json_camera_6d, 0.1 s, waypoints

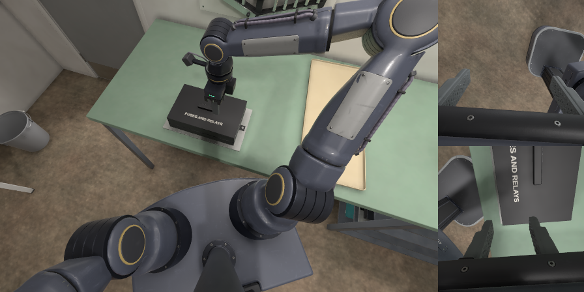R 0 -135 631, 0 41 91, 32 -86 39, 48. L -496 143 360, 0 40 91, 94 -32 14, 110. Base. Head -15 66. Camera 744, 0 -40 -91
{"right": {"position": [0.000, -0.135, 0.631], "rotation": [-0.947, -0.294, 0.132, 0.323, -0.862, 0.390], "gripper": 0.048}, "left": {"position": [-0.496, 0.143, 0.360], "rotation": [-0.354, -0.856, 0.377, 0.935, -0.323, 0.145], "gripper": 0.110}, "base": [0.000, 0.000, 0.000], "head": [-0.260, 1.153]}

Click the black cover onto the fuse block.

{"done": true}
